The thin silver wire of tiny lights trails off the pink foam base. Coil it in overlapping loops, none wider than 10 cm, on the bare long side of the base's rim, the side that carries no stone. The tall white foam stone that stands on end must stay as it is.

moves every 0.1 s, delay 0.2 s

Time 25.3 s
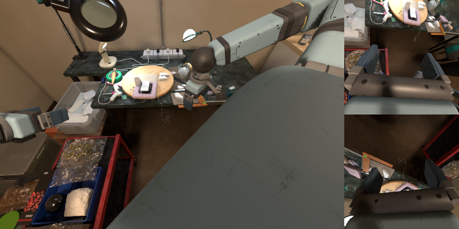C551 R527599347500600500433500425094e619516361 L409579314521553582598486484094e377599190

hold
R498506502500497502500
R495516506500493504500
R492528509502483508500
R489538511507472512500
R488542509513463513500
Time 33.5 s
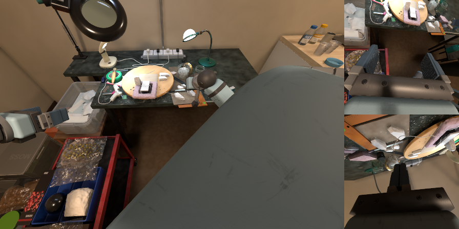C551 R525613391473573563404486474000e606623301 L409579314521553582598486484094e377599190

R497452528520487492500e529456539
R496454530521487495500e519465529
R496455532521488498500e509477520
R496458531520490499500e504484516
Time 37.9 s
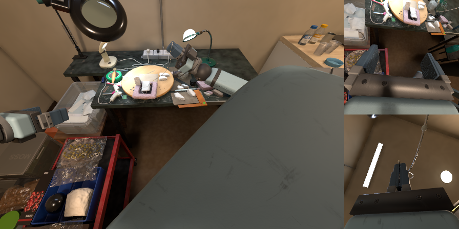C551 R499556381420440508470528409000e623597329 L409579314521553582598486484094e377599190

hold
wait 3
R496500494498497499500
R490500486495494498500
R484499478492491497500
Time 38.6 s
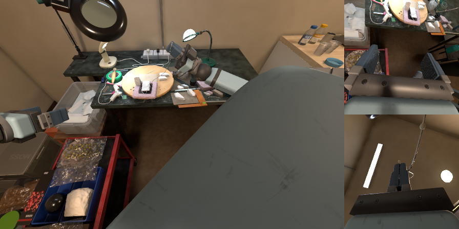C551 R499556380420440507471528408000e623596330 L409579314521553582598486484094e377599190

R479499473489488496500
R474498471486487494500
R469498470484486491500
R467498470481484489500
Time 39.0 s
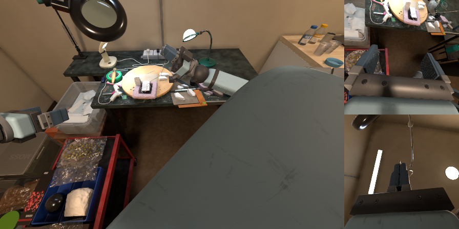C551 R492556371417444503485518403000e623594333 L409579314521553582598486484094e377599190

R467499471478483487500
R469500471474482485500
R473500471470481484500
R482502476468483485500
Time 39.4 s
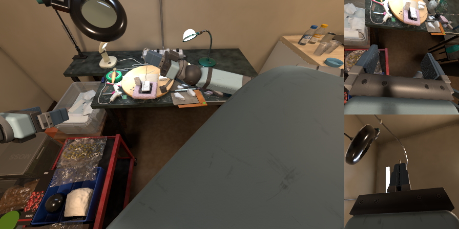C551 R480555360410456498506494400000e618587345 L409579314521553582598487484094e377599190

R491504483468485487500
R498505489473489490500
R501505495481494493500
R501503498490497497500
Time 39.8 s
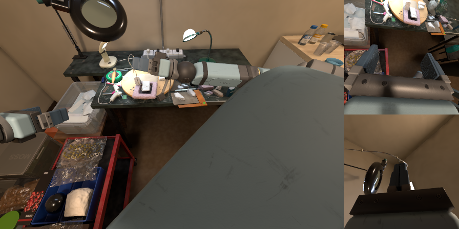C551 R470556348404473489524448418000e614576356 L409579314521553582598486484094e377599190

hold
hold
hold
hold
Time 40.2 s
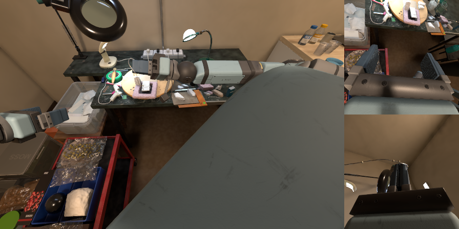C551 R470557346403479486525428436000e615572358 L409579314521553582598486484094e377599190

hold
hold
hold
hold
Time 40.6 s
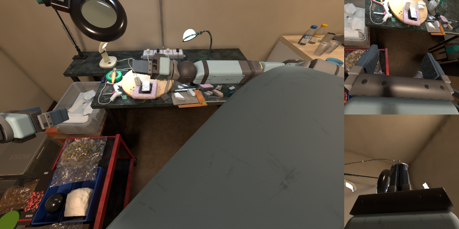C551 R470557346403478486525428436000e615571358 L409579314521553582598486484094e377599190

hold
R500498499493498501500
R501496498484496503500
R501496497475495504500
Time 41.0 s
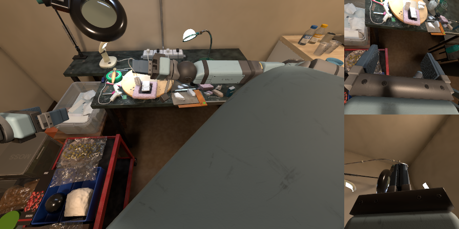C551 R470557346403478486525428435000e615571358 L409579314521553582598486484094e377599190

R502496496468494504500
R502497497465493503500
R502499498466493502500
R502501499473495501500
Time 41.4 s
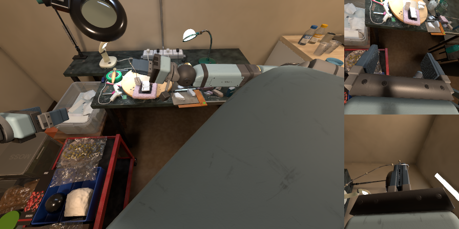C551 R471556345405471488532414460000e614576357 L409579314521553582598486484094e377599190

R501502500481497500500
R501502501490499500500
R500501501497500500500
hold
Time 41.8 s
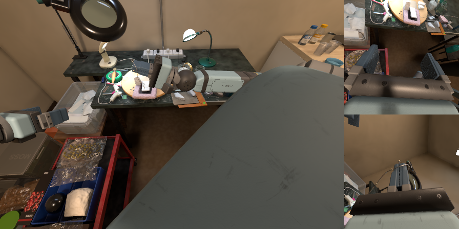C551 R472555344407464495535407505000e614581353 L409579314521553582598486484094e377599190

hold
hold
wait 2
R501502501492499500517e501501498
R501506502482498500500
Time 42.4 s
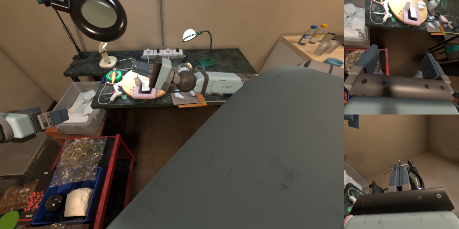C551 R472556345407464496535407511000e614582352 L409579314521553582598486484094e377599190

R501510504471497500500
R500513506463496501500e498527481
R497513507459495502500e495523485
R492512508456494503500e491516494
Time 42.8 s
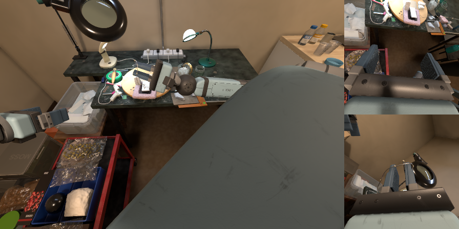C551 R472559346407464505534416542017e614588348 L409579314521553582598486484094e377599190

R488510510455495504500e486511503
R484509513455495505500e482508508
R483506513457495505500e480507510
R483503512461495504500
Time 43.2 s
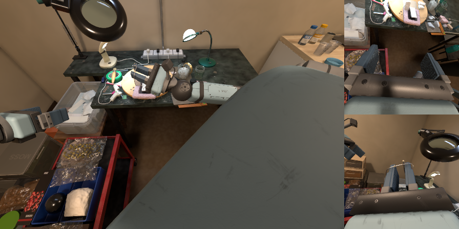C551 R468564350407468520532463587017e610595345 L409578314521553582598486484094e377599190

R486502510469495504500
R490501507478497503500
R496501504489498501500
R499500501497499500500
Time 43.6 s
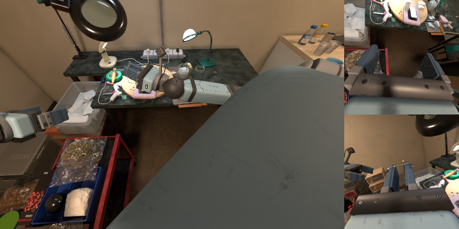C551 R462565354407475528526512596017e602598349 L409578314521553582598486484094e377599190

hold
hold
hold
hold
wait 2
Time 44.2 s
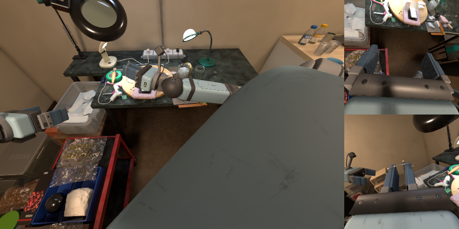C551 R460565355407477529524522595017e600598350 L409578314521553582598486484094e377599190

hold
R496499503493498502500
R492497506484495505500
R488496509475491507500
R485496511468489509503
R486495512462488511500
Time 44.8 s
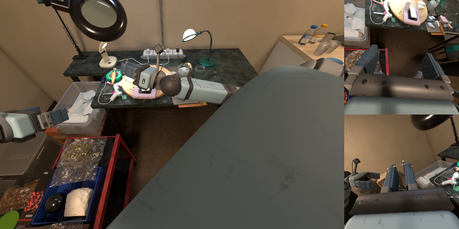C551 R458565357407477528518538591017e598600350 L409578314521553582598486484094e377599190

R488496512459488511500
R491497513459489511500
R494500513458490510500
R497502512457491509500
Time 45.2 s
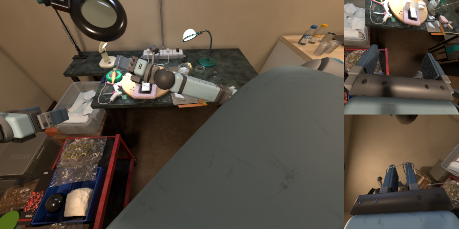C551 R452563362406477524494583555020e591605349 L409578314521553582598486484094e377599190

R499503511458491509500
R500503510458491510500
R500504510458491510500
R500505509458490509500
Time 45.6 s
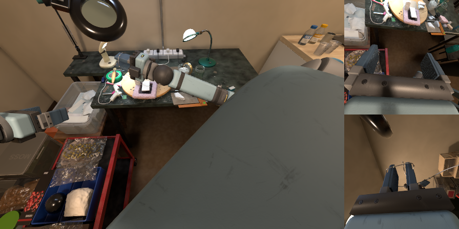C551 R451563368405479524476597491020e587609347 L409578314521553582598486484094e377599190

R501506508458490509500
R501506508457490508500
R500507508457489507500
R500507508458489507500e502496502
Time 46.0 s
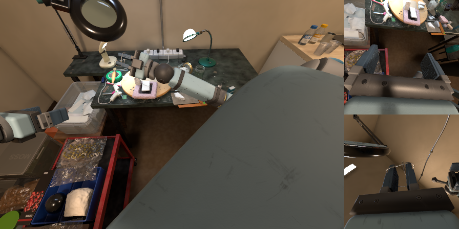C551 R451566372404482523471566431020e586611344 L409578314521553582598486484094e377599190

R500507508458489506500e503495503
R501507506457489505500e506490508
R501508505457489504500
R500509502457489503500
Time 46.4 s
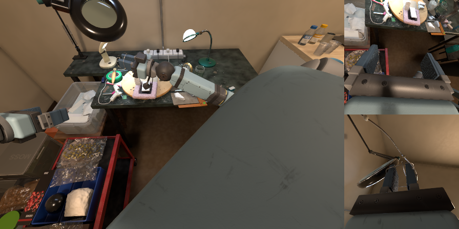C551 R451569375403486517482506402020e587610345 L409579314521553582598486484094e377599190

R500512499457488501500
R501515496458487498500e511480514
R501516494459487496500
R502518491461486493500
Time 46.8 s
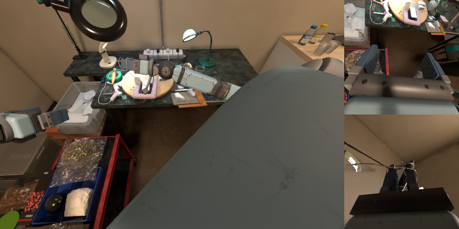C551 R451574375401492507499443418020e592603351 L409579314521553582598486484094e377599190

R503517490466485491500
R504513491474487492500
R503509493483490494500
R502506496491494496500
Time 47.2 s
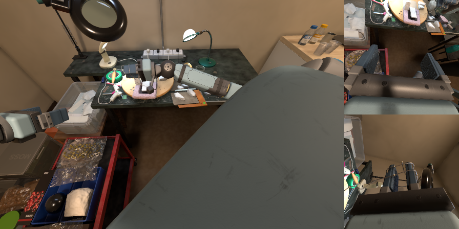C551 R452581372401502488503408461020e593601352 L409579314521553582598486484094e377599190

hold
hold
hold
R504504497496496496500
R510509494490492491500
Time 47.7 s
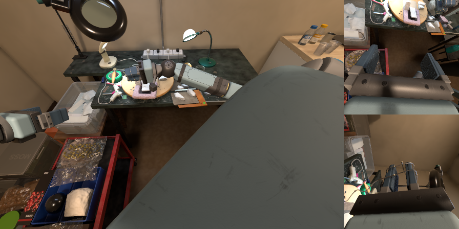C551 R453583370402505480501404472020e592601352 L409579314521553582598486484094e377599190

R517514491484488485500
R523519488480484479500
R530523488479482474500e513468517
R536525490479482471500
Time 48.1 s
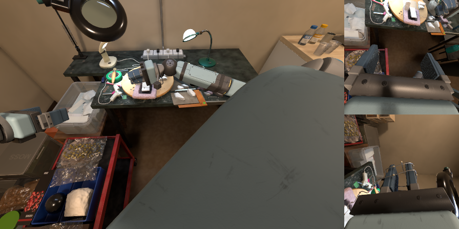C551 R457587368406514468490401486020e595596355 L409579314521553582598486484094e377599190

R540526494481484468500
R542527498484485466500
R544528503489486464500
R545529508493488463500
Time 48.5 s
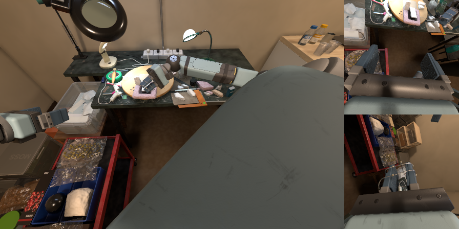C551 R472598363429535439450414508020e600583361 L409579314521553582598486484094e377599190

R545528513498490462500
R544527519503492462500
R541526525508494463500
R538524529512496464500
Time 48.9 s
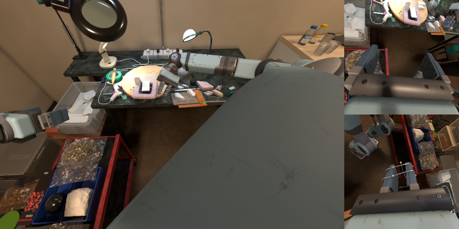C551 R492610367468556424411454504020e600574366 L409579314521553582598486484094e377599190

R532520532515498468500
R526516532517499472500
R519512527515499479500
R512508520512500486500
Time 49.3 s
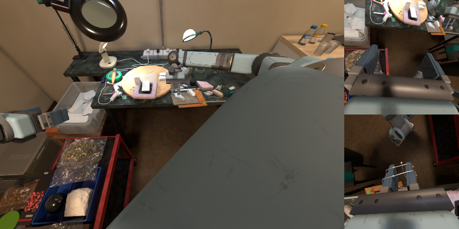C551 R508620379507574434400505496020e596571370 L409579314521553582598486484094e377599190

R505504511507500493500
hold
hold
hold
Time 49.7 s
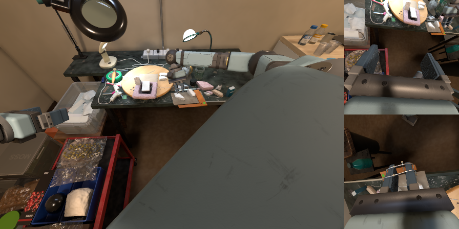C551 R514623388525581447404528499020e593570372 L409579314521553582598486484094e377599190

R503503509506500496500
R506506521512500492500
R508508534519500488500
R509509545526500485500
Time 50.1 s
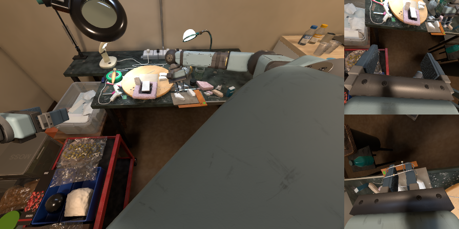C551 R515624391528583452405533501020e592570372 L409579314521553582598486484094e377599190

R506507553530501486500
R502505558531501490500
R495504559531501496500
R488505557530501502500e485499505
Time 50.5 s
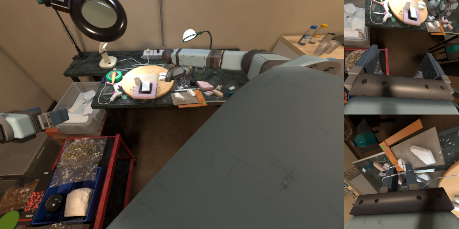C551 R518628411545588486414547518020e587570374 L409579314521553582598486484094e377599190

R481505555528500508500e485500505
R475505553526499512500
R467505549523498517500
R460504544520498521500
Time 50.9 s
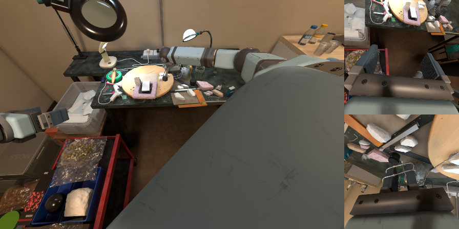C551 R513630433542589519413534535020e580570376 L409579314521553582598486484094e377599190

R454503537517497525500
R450503531513497528500e484510499
R447502523509498533500e486511497
R445500514505498536500e489514495
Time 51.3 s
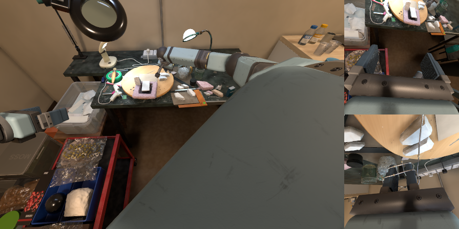C551 R496632452515588546408496538020e572574376 L409578314521553582598486484094e377599190

R448496503501497538500
R454492494497497539500
R462486487496497539500
R470481481496497538500
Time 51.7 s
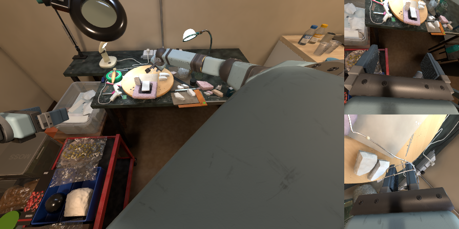C551 R471631458464578551425443534020e566580375 L409578314521553582598486484094e377599190

R480477474496497538500
R490475469497497538500
R500476468500500536500
R506479469503504533500
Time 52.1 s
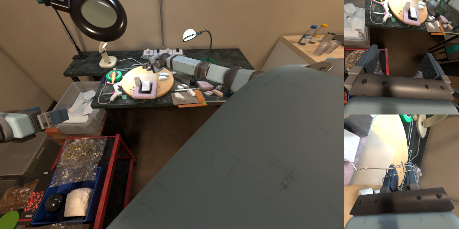C551 R460623449425549544466414537020e572587370 L409578314521553582598486484094e377599190

R508486476503507525500
R509492484502508517500e502547460
R510497488501508513500e496543460
R510495490500508512500e492539462 L500500500
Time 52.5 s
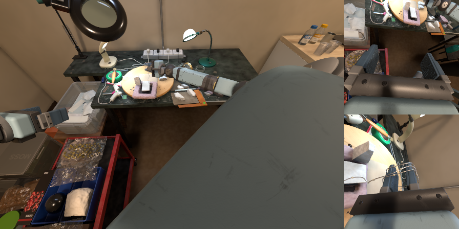C551 R462615437415513551506407535020e583598360 L409578314521553582598486484094e377599190

R508497490498510512500e479546452
R507499491495512512500e462552441
R507502492493514511500e450548437
R508502493493514511500e445537440
